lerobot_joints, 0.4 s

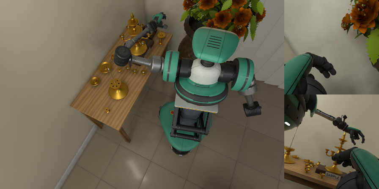R joints -19 29 3 134 113 -73 -60, 249 -59 881, -20 78 -59, 24 62 74, 96, tips 15 -12 123, 21 106 124, 4 106 125, -13 107 122, -28 104 102. L joints 45 116 -35 131 59 -14 65, 506 317 1055, 49 -25 -83, -86 2 -51, 50, tips 15 -14 124, 24 -78 126, 6 -81 125, -10 -40 66, -21 -39 60. Torso joints 199. Base. Camera -587 169 2022, 42 17 -89, 20 -97 -9
{"right_j1.pos": -19.0, "right_j2.pos": 29.2, "right_j3.pos": 3.1, "right_j4.pos": 134.0, "right_j5.pos": 112.6, "right_j6.pos": -73.4, "right_j7.pos": -59.8, "right_grip.pos": 100, "right_thumb_x.pos": 14.9, "right_thumb_y.pos": -12.0, "right_thumb_z.pos": 123.1, "right_index_x.pos": 21.1, "right_index_y.pos": 105.7, "right_index_z.pos": 124.2, "right_middle_x.pos": 4.0, "right_middle_y.pos": 106.3, "right_middle_z.pos": 125.3, "right_ring_x.pos": -12.5, "right_ring_y.pos": 106.7, "right_ring_z.pos": 121.6, "right_little_x.pos": -28.1, "right_little_y.pos": 104.4, "right_little_z.pos": 102.2, "left_j1.pos": 45.0, "left_j2.pos": 116.1, "left_j3.pos": -34.8, "left_j4.pos": 131.3, "left_j5.pos": 59.5, "left_j6.pos": -14.1, "left_j7.pos": 64.7, "left_grip.pos": 52, "left_thumb_x.pos": 15.2, "left_thumb_y.pos": -13.9, "left_thumb_z.pos": 124.4, "left_index_x.pos": 23.8, "left_index_y.pos": -77.9, "left_index_z.pos": 125.7, "left_middle_x.pos": 5.9, "left_middle_y.pos": -80.6, "left_middle_z.pos": 125.4, "left_ring_x.pos": -9.7, "left_ring_y.pos": -40.2, "left_ring_z.pos": 66.5, "left_little_x.pos": -21.2, "left_little_y.pos": -38.9, "left_little_z.pos": 59.7, "t1.pos": 198.6, "forward.pos": 0.0, "left.pos": 0.0, "turn_left.pos": 0.0}

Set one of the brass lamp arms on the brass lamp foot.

{"right_j1.pos": -19.1, "right_j2.pos": 29.2, "right_j3.pos": 3.0, "right_j4.pos": 133.8, "right_j5.pos": 112.6, "right_j6.pos": -73.5, "right_j7.pos": -60.0, "right_grip.pos": 100, "right_thumb_x.pos": 14.9, "right_thumb_y.pos": -12.0, "right_thumb_z.pos": 123.1, "right_index_x.pos": 21.1, "right_index_y.pos": 105.6, "right_index_z.pos": 124.2, "right_middle_x.pos": 3.9, "right_middle_y.pos": 106.3, "right_middle_z.pos": 125.3, "right_ring_x.pos": -12.6, "right_ring_y.pos": 106.7, "right_ring_z.pos": 121.6, "right_little_x.pos": -28.2, "right_little_y.pos": 104.3, "right_little_z.pos": 102.2, "left_j1.pos": 40.7, "left_j2.pos": 80.5, "left_j3.pos": -16.3, "left_j4.pos": 121.1, "left_j5.pos": 51.4, "left_j6.pos": -55.0, "left_j7.pos": 57.0, "left_grip.pos": 27, "left_thumb_x.pos": 15.2, "left_thumb_y.pos": -26.2, "left_thumb_z.pos": 124.3, "left_index_x.pos": 23.8, "left_index_y.pos": -65.8, "left_index_z.pos": 125.7, "left_middle_x.pos": 5.9, "left_middle_y.pos": -68.5, "left_middle_z.pos": 125.4, "left_ring_x.pos": -9.8, "left_ring_y.pos": -40.3, "left_ring_z.pos": 66.3, "left_little_x.pos": -20.7, "left_little_y.pos": -39.0, "left_little_z.pos": 60.0, "t1.pos": 199.5, "forward.pos": 0.0, "left.pos": 0.0, "turn_left.pos": 0.0}
